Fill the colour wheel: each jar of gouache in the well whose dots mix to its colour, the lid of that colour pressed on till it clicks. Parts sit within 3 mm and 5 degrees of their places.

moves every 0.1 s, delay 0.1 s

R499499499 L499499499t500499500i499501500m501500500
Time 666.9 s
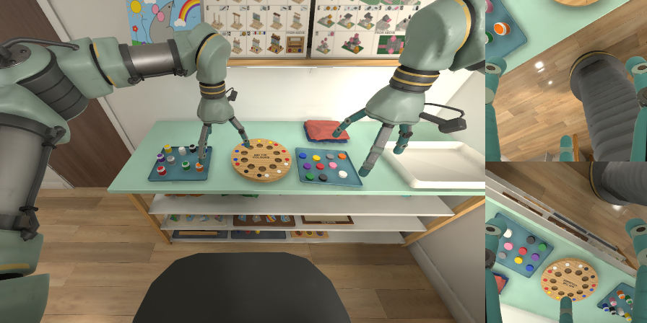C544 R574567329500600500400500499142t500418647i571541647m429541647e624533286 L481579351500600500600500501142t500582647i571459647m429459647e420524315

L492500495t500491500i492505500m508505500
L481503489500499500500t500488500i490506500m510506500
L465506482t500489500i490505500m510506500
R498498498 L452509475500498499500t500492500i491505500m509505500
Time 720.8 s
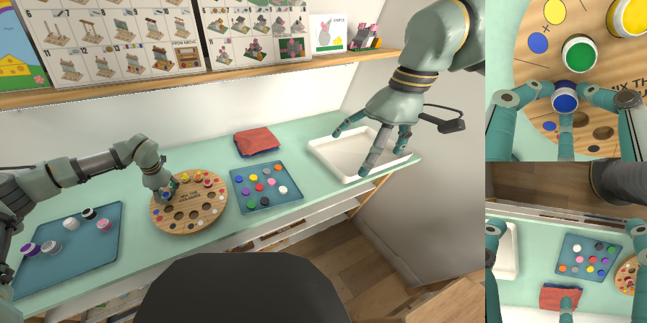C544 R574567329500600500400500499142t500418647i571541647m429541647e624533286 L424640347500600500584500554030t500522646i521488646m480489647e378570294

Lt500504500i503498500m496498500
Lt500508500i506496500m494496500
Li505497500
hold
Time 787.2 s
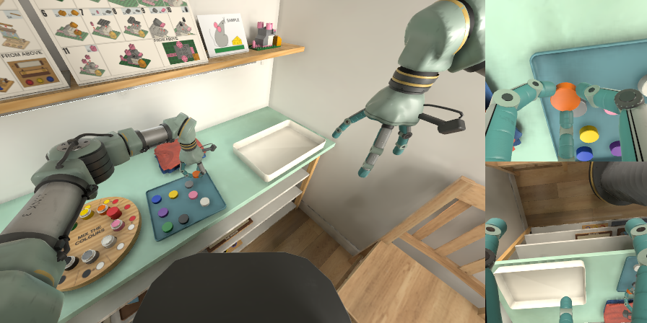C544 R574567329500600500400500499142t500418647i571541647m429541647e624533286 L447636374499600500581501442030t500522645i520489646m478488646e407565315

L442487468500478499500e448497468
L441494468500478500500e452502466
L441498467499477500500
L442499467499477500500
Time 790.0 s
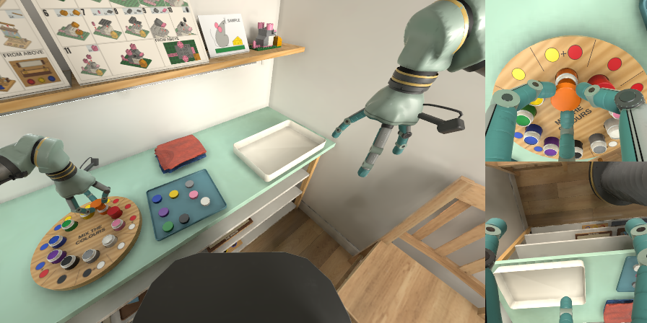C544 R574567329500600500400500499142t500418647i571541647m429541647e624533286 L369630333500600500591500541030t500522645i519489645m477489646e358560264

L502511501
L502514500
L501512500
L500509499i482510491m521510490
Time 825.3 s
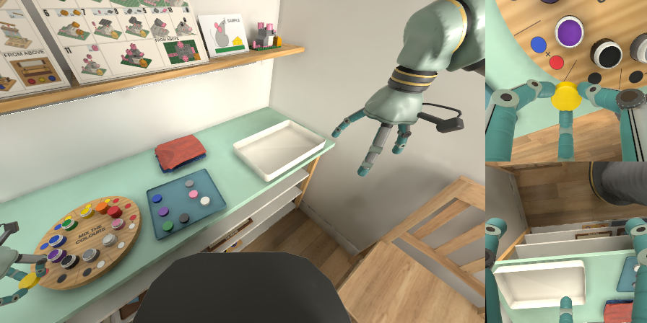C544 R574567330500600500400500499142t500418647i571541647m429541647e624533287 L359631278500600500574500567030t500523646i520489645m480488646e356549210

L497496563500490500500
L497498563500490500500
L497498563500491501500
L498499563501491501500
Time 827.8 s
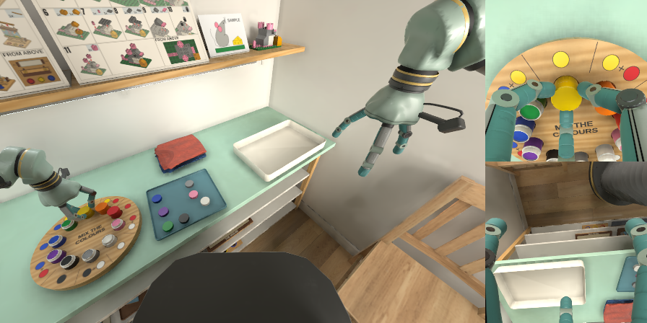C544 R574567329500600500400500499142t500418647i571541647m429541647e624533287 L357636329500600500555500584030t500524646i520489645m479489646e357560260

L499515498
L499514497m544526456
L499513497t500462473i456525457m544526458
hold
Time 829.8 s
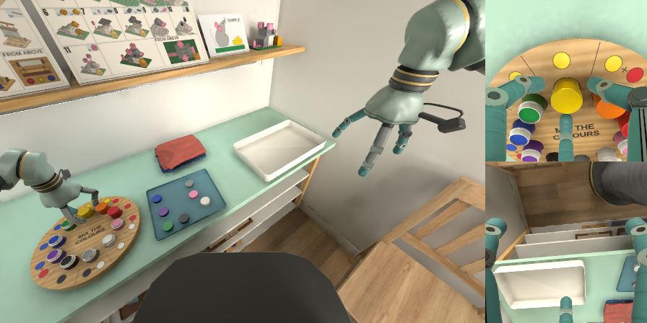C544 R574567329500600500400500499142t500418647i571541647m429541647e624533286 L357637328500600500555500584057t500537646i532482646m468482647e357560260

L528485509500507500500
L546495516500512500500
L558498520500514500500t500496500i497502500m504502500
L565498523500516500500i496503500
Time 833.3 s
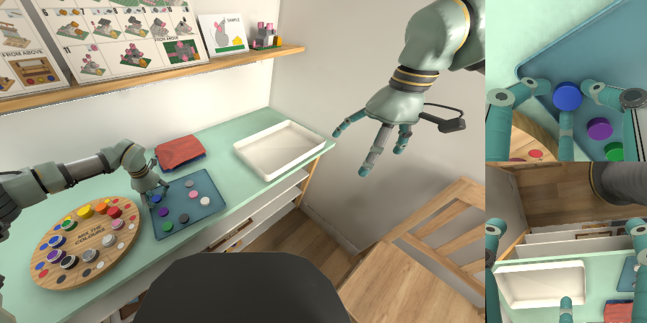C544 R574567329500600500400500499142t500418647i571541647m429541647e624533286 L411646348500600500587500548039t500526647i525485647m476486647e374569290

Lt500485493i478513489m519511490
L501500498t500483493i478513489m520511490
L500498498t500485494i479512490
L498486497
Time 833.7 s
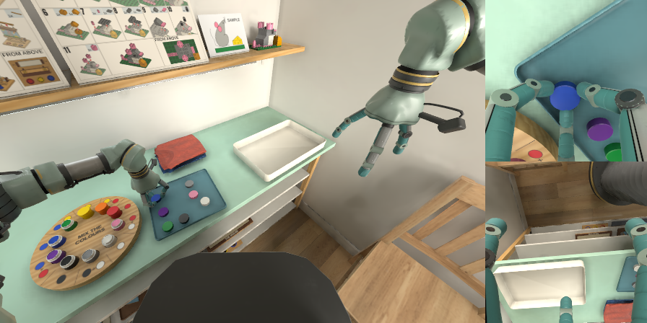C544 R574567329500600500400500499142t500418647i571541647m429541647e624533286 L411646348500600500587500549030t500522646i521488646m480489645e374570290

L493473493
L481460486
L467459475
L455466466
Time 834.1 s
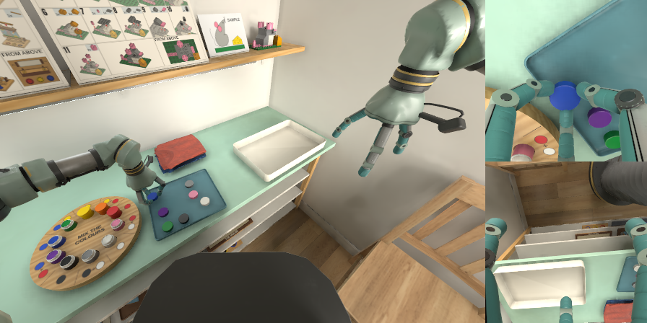C544 R574567329500600500400500499142t500418647i571541647m429541647e624533286 L409639346500600500587500548030t500522646i521488646m480489645e372566287

L448477461
L444488459
L443495459
L443498459
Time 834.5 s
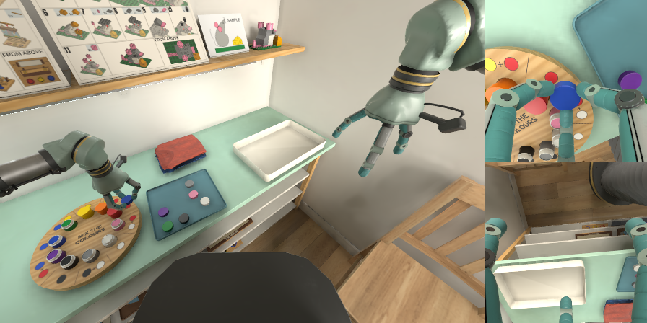C544 R574567329500600500400500499142t500418647i571541647m429541647e624533286 L392630334500600500587500549030t500522646i521488646m480489645e361560271

L444499458
L444499458
L444499458
L445498459
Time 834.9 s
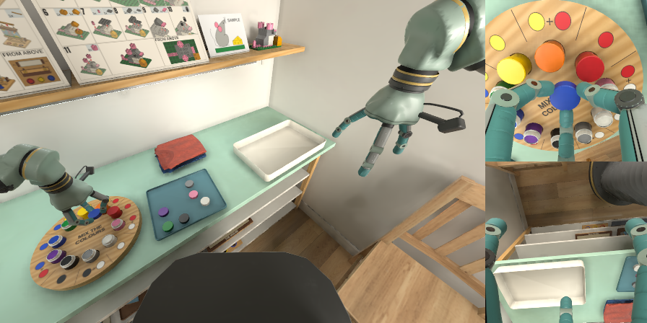C544 R574567329500600500400500499142t500418647i571541647m429541647e624533286 L372630320500600500587500548030t500522646i521488646m480489645e355558253

L448498461
L458498469
L470499477
L483499487
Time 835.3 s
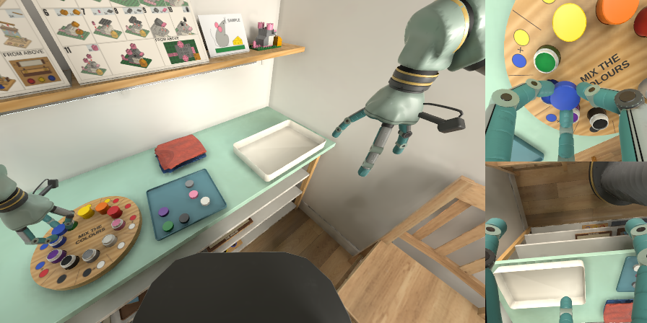C544 R574567329500600500400500499142t500418647i571541647m429541647e624533287 L354630307500600500587500549030t500522646i521488646m480489645e353555238

L492498493
Li479511490m518511491
L500498499
hold
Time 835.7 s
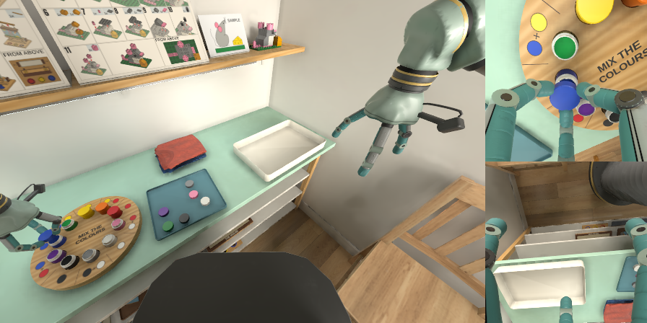C544 R574567329500600500400500499142t500418647i571541647m429541647e624533287 L349630304500600500587500549030t500522646i521488646m480489646e353555235

hold
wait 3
L502498499
hold
L502498499
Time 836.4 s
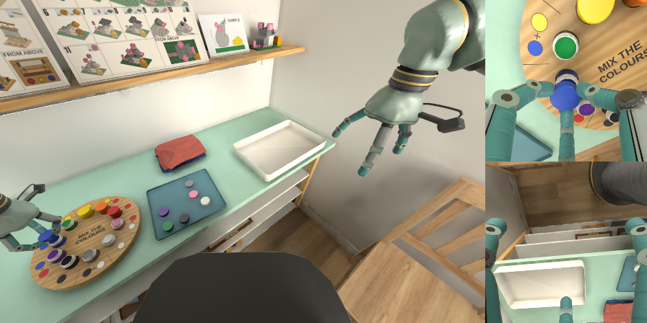C544 R574567329500600500400500499142t500418647i571541647m429541647e624533287 L349630304500600500587500549030t500522646i521488646m479489646e353555235

hold
hold
L501505499m520510490
L502511498
L502514498
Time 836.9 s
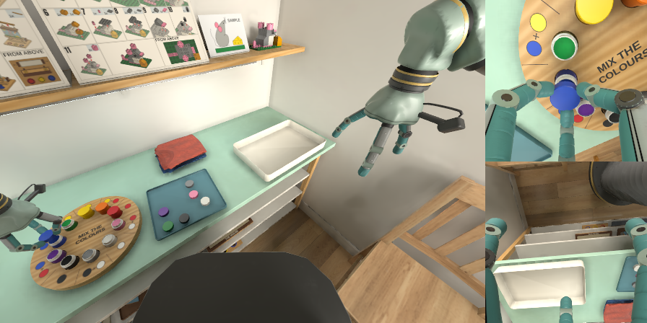C544 R574567329500600500400500499142t500418647i571541647m429541647e624533287 L349631304500600500587500549030t500522646i521488646m479489646e353555235

L501512499
L501509499
L501507499
hold
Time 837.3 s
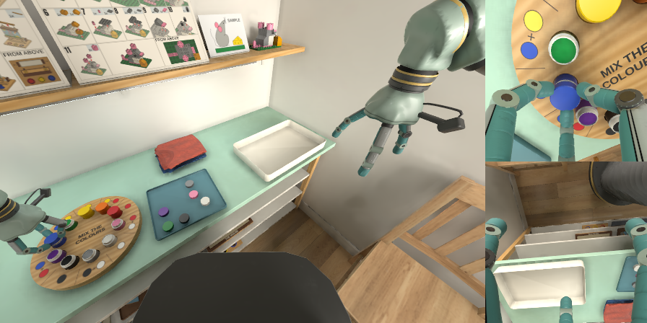C544 R574567329500600500400500499142t500418647i571541647m429541647e624533287 L349635304500600500587500549030t500522646i521488646m479489646e353555236

hold
hold
L500505499t500481491i475515485m525513486
L500511499t500468480i461523468m539521469
L500515498t500460471i454527453m546525454
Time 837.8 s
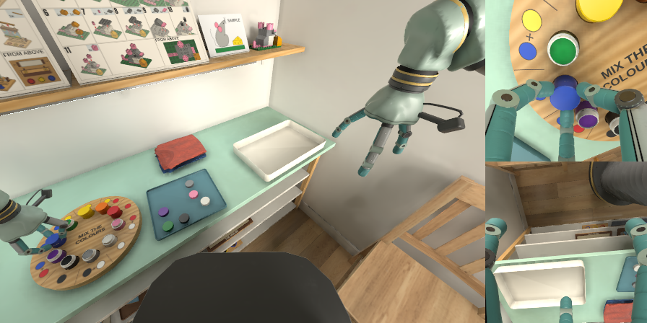C544 R574567329500600500400500499142t500418647i571541647m429541647e624533287 L349636304500600500587500549030t500522646i521488646m479489646e353556237

L500516498i454527453m546525454
hold
L499513498
Lm545526456
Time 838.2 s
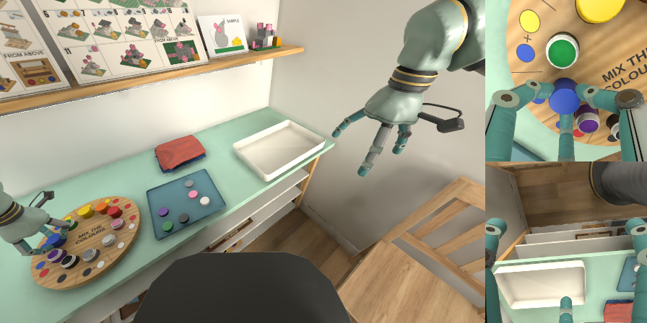C544 R574567330500600500400500499142t500418647i571541647m429541647e623533288 L348638305500600501587500549028t500520644i520487645m480489644e352556238

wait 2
L499506498
L500499498t500470481i462523469m538522470
L500498499t500489495i484509493m515509493
Lt500501500i500500501m500500501
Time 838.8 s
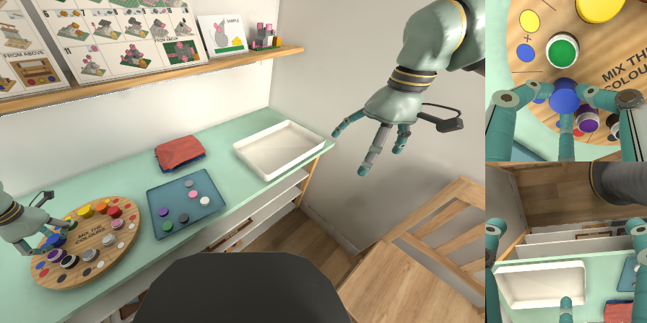C544 R574567330500600500400500499142t500418647i571541647m429541647e623533287 L349638304500600500587500549028t500520644i519487645m480489644e352556238

Lt500502500i501499500m499499500
Lt500502500i502499500m499498500
Lt500503499i503499499m498498499
Lt500512501i510495500m491494500
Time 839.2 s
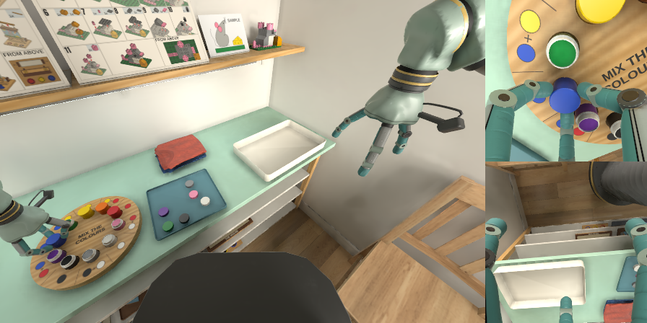C544 R574567329500600500400500499142t500418647i571541647m429541647e624533287 L349637304500600500587500548034t500524645i522486646m477488645e353556237

Lt500512502i511495501m491494501
Li508496501
Lt500504501
L501496499m499499501
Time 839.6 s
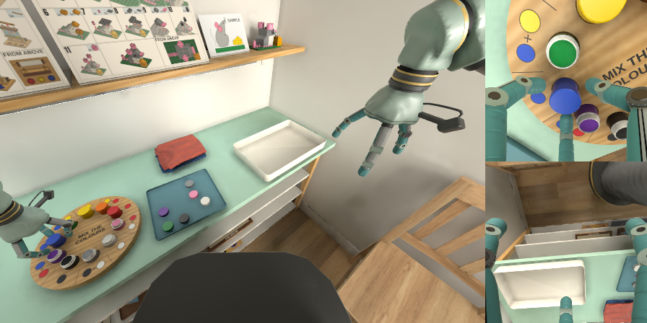C544 R574567329500600500400500499142t500418647i571541647m429541647e624533287 L349638304500600500587500549055t500535646i531481646m469483646e353556237

L501485499
L503474500
L513474504
L526484509
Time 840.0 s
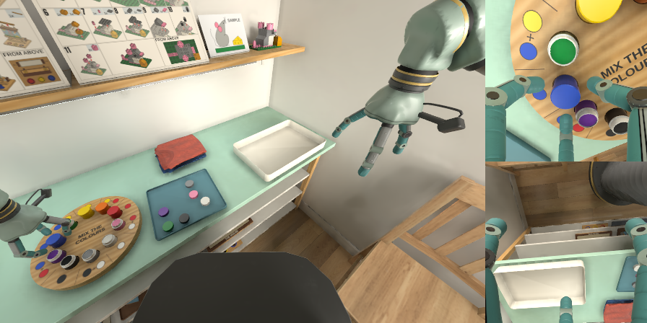C544 R574567329500600500400500499142t500418647i571541647m429541647e624533287 L349634304500600500587500549057t500536646i532481646m468482647e353555236

L543495516
L555499521t500496500i498502501m504502500
L562499524t500495500i497502501m505503500e503505536
L564499524i496503500e505505540
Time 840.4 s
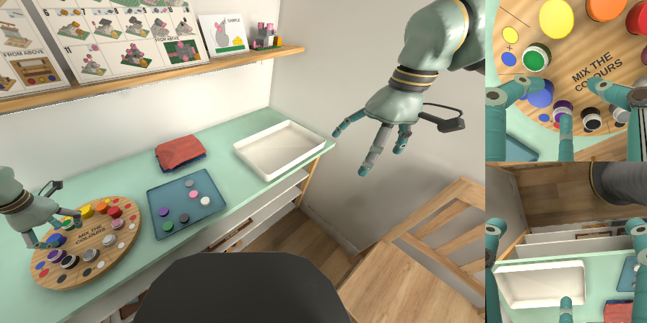C544 R574567329500600500400500499142t500418647i571541647m429541647e624533287 L361631309500600500587500549056t500536646i532481646m469482647e353556240

L564498525t500499500i498501500m501500500e508505545
L564499524t500491498i488507496m512507496e510506546
L563498524t500499500i498501500m501501500
L563498524t500491497i489507496m511507496
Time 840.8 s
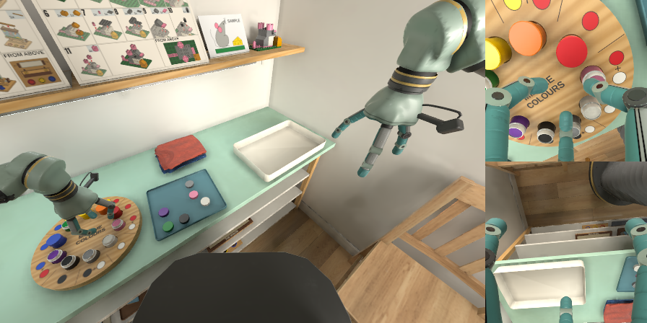C544 R574567329500600500400500499142t500418647i571541647m429541647e624533287 L383631317500600500587500549045t500531646i527484646m474485646e355558254

L563499525t500503501i503498501m495497501
L563500525i503498501m496497501
L562502523
L557504521m497498501
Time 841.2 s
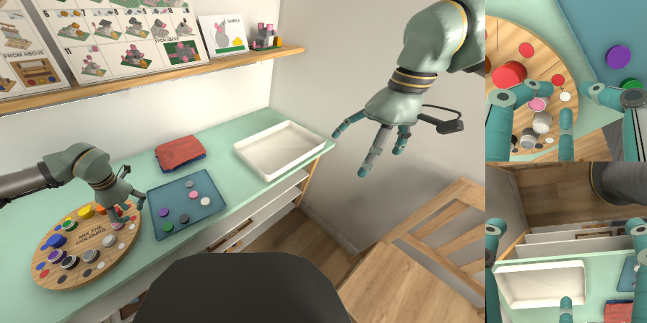C544 R574567329500600500400500499142t500418647i571541647m429541647e624534287 L405631326500600500587500549039t500528646i523486645m477486645e362561272

L544509516
L529513510
L513511504
L504505501
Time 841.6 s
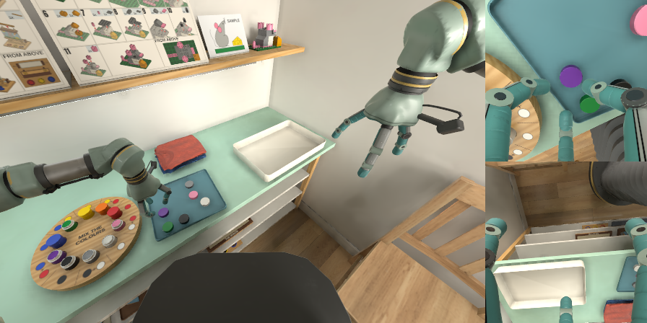C544 R574568329500600500400500499142t500418647i571541647m429541647e624534286 L422634332500600500587500549044t500530646i526485646m474485646e370565285

hold
L500499499
hold
hold
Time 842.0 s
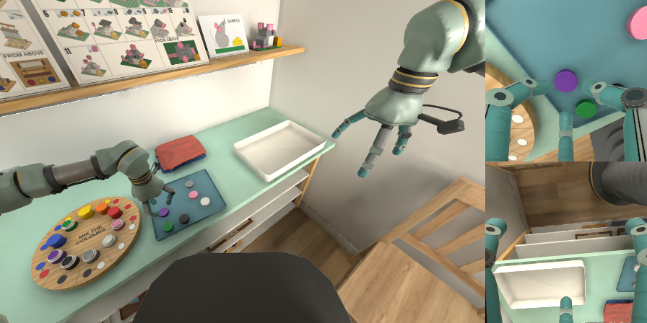C544 R574567329500600500400500499142t500418647i571541647m429541647e624534286 L423636333500600500587500549044t500530646i526485646m474485646e371566286

hold
L499499499
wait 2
L500511498
L500522498
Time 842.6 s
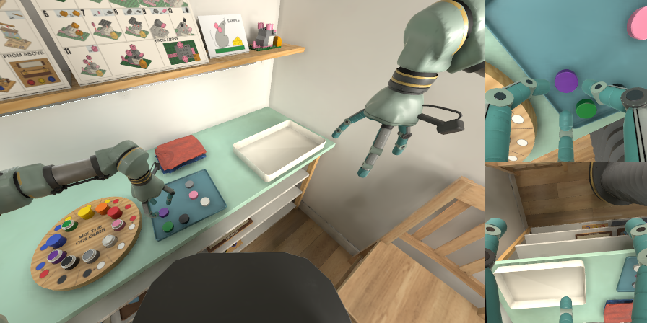C544 R574567329500600500400500499142t500418647i571541647m429541647e624534286 L423636333500600500587500549044t500530646i526485646m474485646e371566286

L500528498
L500523500
L500515500
L500509499
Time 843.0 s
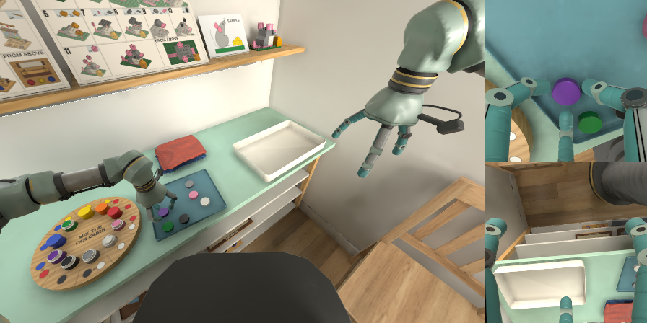C544 R574567329500600500400500499142t500418647i571541647m429541647e624534286 L423645333500600500587500549044t500530646i526485646m474485646e372570286

hold
hold
L500500499t500496500i497502500m503502500
Lt500489500i491506500m509506500
Lt500494500i495503500m505503500
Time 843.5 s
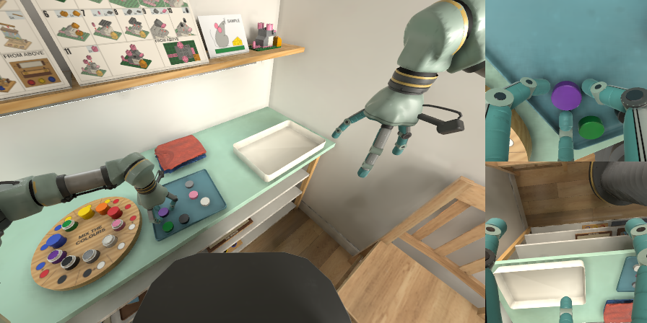C544 R574567329500600500400500499142t500418647i571541647m429541647e624534286 L423646333500600500587500549044t500530646i526485646m474485646e372571286

Lt500494498i492505497m509506497
Lt500490495i486508493m517510492
Lt500485493i481511490m521513489
L500498500i483510491m520511490
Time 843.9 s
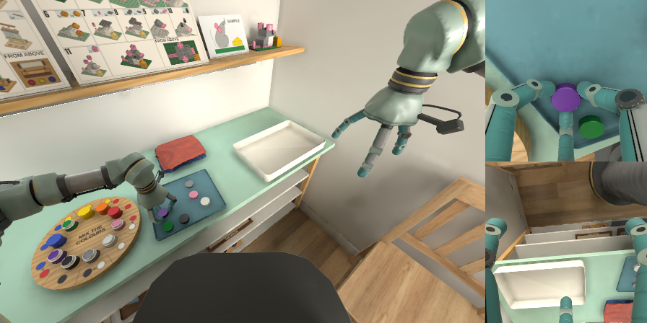C544 R574567329500600500400500499142t500418647i571541647m429541647e624534287 L423647333500600500587500549032t500523646i520489646m477487646e372571287

L498488498t500487494
L495476496501499500500
L484464489500497500500i483508491
L473460482500496500500m520512490
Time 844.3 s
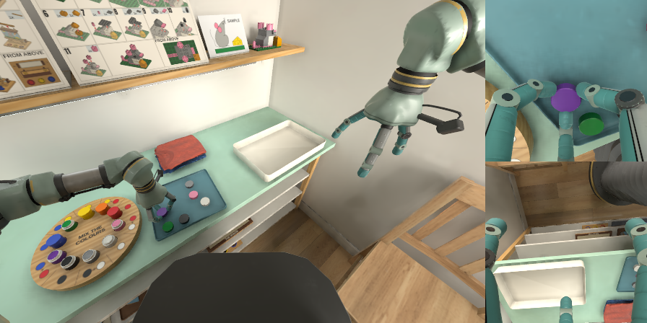C544 R574568329500600500400500499142t500418647i571541647m429541647e624534286 L422644332500600500587500549030t500522645i520490645m478487646e371570286

L460466475500494500500
L453475470500493500500
L448486467500492500500
L447492466500492500500
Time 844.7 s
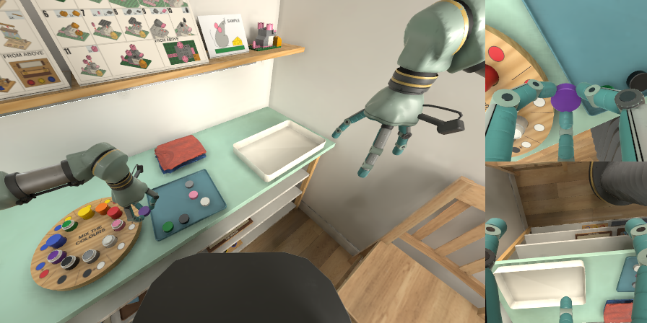C544 R574567329500600500400500499142t500418647i571541647m429541647e624534286 L410632326500600500584500554030t500522645i519489645m478487646e363563274

L446496466500492500500
L447498466499492500500
L447499466499492500500
L447499466499492500500
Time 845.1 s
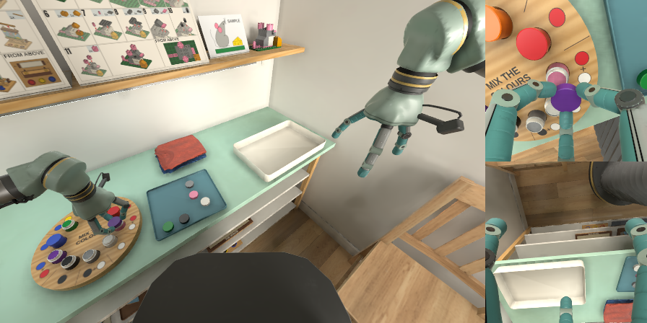C544 R574567329500600500400500499142t500418647i571541647m429541647e624534287 L392630314500600500578500562030t500522645i519489645m478487646e356559255

L446499467500492501500
L447499467500492501500
L449499468500492501500
L453498470500492500500e499493463
